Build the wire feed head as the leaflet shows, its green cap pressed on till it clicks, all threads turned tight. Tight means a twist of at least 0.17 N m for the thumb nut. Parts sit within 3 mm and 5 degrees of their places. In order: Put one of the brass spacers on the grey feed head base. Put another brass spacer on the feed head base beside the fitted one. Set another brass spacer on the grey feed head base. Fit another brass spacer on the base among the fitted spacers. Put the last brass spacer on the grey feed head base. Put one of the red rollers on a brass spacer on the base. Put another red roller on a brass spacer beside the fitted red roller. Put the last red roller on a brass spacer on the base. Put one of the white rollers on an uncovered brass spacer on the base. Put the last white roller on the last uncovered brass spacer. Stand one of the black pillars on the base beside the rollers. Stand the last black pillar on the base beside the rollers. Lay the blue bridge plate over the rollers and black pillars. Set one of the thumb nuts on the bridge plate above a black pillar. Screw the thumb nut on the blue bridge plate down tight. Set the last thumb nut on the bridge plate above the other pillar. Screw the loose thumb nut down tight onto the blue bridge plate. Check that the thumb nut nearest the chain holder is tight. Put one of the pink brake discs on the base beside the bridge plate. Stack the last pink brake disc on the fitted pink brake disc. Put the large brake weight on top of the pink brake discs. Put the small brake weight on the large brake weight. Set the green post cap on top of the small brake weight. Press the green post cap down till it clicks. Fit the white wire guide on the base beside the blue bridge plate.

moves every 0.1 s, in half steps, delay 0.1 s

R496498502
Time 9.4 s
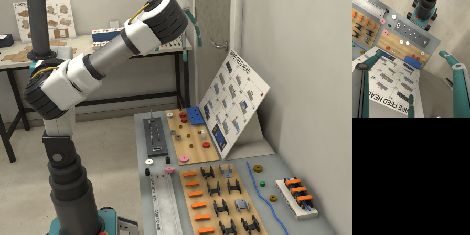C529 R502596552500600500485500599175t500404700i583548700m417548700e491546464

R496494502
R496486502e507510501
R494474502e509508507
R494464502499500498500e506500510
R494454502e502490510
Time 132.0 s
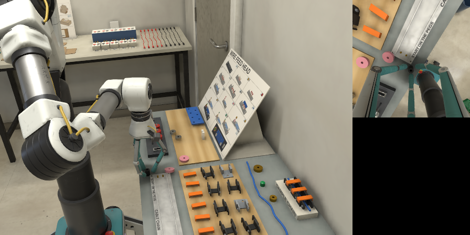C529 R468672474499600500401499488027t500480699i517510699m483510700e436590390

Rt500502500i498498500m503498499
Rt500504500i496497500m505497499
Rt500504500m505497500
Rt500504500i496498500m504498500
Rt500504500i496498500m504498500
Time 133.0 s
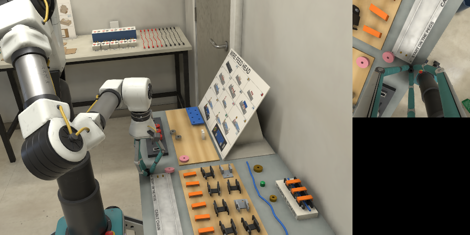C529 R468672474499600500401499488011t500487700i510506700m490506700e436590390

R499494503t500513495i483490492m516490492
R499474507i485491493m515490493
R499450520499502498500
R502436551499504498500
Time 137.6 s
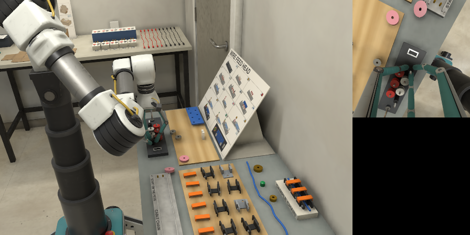C529 R470669514500600500400500496013t500485699i511506699m489506699e462602424

R497488503t500494500i506503500m494503500
R497484503t500489500i511506500m489506500
R499476503500502500500t500484500i514509500m486508500
R502468504501508502500t500483500i516510500m484509500
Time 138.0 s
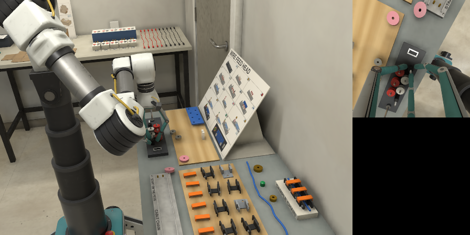C529 R470667514500600500400500496027t500478699i517509699m483509699e462601424

R505462511499512503500t500483500i516509500m484509500
R509460518499516503500t500483500i516509500m484509500
R513464527499518503500t500483500i515509500m485509500e528490525
R517470532499518503500t500483500i515509500m485509500e537480528
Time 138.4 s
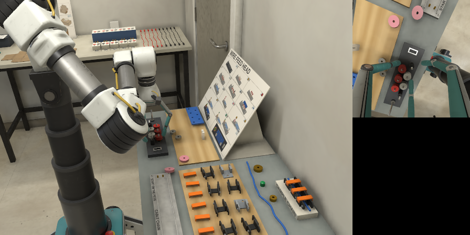C529 R471661515499600500400499503073t500456699i537521699m463521699e464601426

R521478537499518503500t500483500i515509500m485509500e536480531
R523484540499518503500t500483500i515509500m485509500e537478532
R523490540499520503500t500483500i515509500m485509500e537476532
R523494540499520503500t500483500i515509500m485509500e531480533
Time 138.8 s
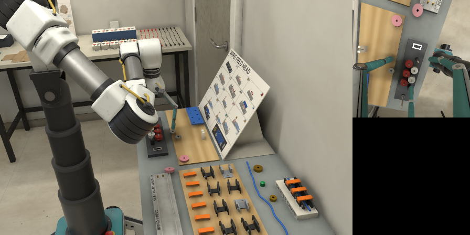C529 R475657521497600499401498514119t500433699i557533700m444532700e470598432

R523496540499518503500t500484500i515508500m485509500
R524498542499518503500t500484500i515508500m485509500
R524498542499518503500t500488500i512507500m488507500
R524498542499520503500
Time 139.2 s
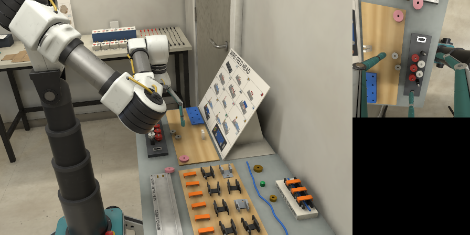C529 R479657528495600499403496525165t500410699i577544700m423545700e475596439

R523498540499520503500e519490535
R523498540499518503500e528476532
R525498540499518503500e527478534
R526498541499518503500e517486536
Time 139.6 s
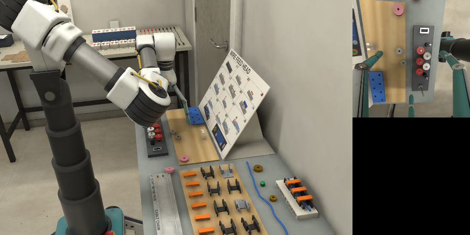C529 R484657535493600498407494537175t500403699i584548700m416548700e478594446

R524498542499518503500
R523498540498518501500
R523498540498518501500
R523498540498520501500
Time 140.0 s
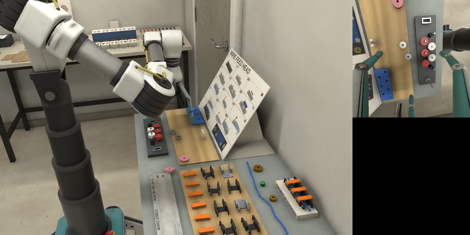C529 R488657542491600498412493547175t500403699i584548700m417548700e480593453

R526498541499520503500
R524498542499518503500
R526498541497518503500
R523498540496518502500
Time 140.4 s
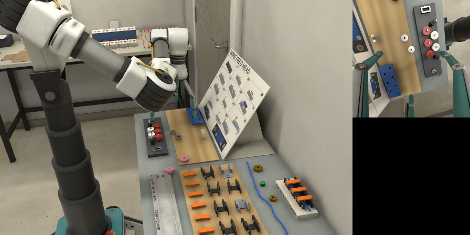C529 R493657549489599498418492557175t500403699i584548700m417548700e481592461

R523500540498518501500
R523504540498518501500
R523508540498520501500
R522512538497518503500
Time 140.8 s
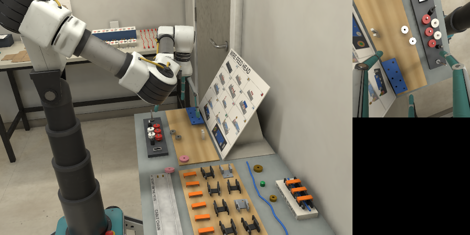C529 R497657556488599498425492566175t500403699i584548700m417548700e482591470

R521518535496518502500
R517524530498518501500
R512526523498516501500
R506526515498514501500
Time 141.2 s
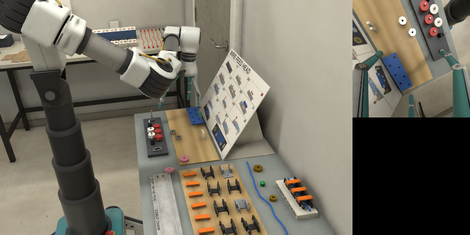C529 R502661563486599497434492575175t500403699i584548700m417548700e481591479

R501522508
R500518504500506500500
hold
hold
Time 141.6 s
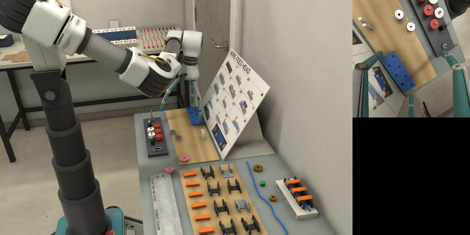C529 R502665564485599498439492579175t500403699i584548700m417548700e479592480

R498500501
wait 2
R496504502
R496512502
R494520500
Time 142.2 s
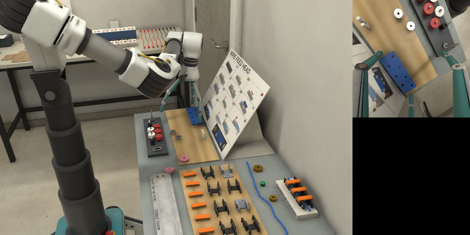C529 R502666564485599498439492579175t500403699i584548700m417548700e479592480

R494522500
R494518500
R496512502
R496506502
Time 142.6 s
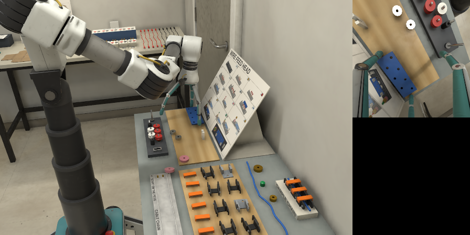C529 R502669564485599498439492579175t500403699i584548700m417548700e478593480

hold
hold
hold
Re514484498
R497498503e538454493
